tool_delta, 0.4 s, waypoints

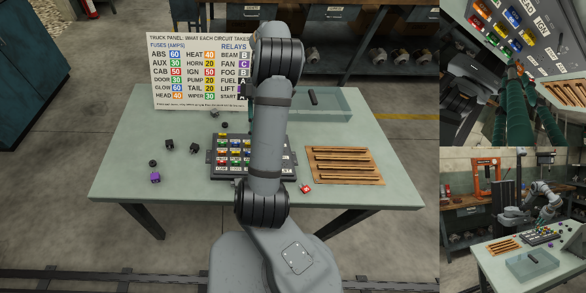R 130 530 409, 0 79 -61, 5 61 79, 34. Base. Head 2 54. Camera 646, 0 81 59, 100 0 0

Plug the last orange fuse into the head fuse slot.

R558549470499501500491 B500500500 E499500
